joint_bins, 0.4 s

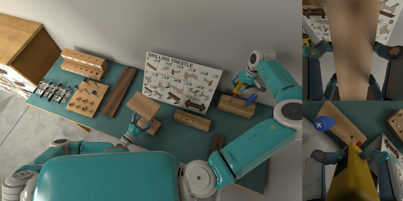R joints 90 86 -107 73 -66 74 114, 460 -581 238, 0 1 -100, 44 90 1, 34, tips 0 -25 121, 24 0 121, 0 23 122, -24 0 122. L joints 33 16 -85 104 -58 -56 47, 369 -93 139, 79 -62 0, 44 56 -71, 79, tips 0 47 123, 45 0 122, 0 -45 122, -48 0 122. Torso joints 570. Base. Camera 28 -166 1025, 44 4 -90, -4 -100 -7

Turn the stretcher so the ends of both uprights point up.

126 127 128 128 128 125 128 39 128 128 128 128 128 128 128 128 128 128 128 128 128 128 128 128 128 128 128 130 128 128 128 128 128 128 128 128 128 128 128 128 128 128 128 128
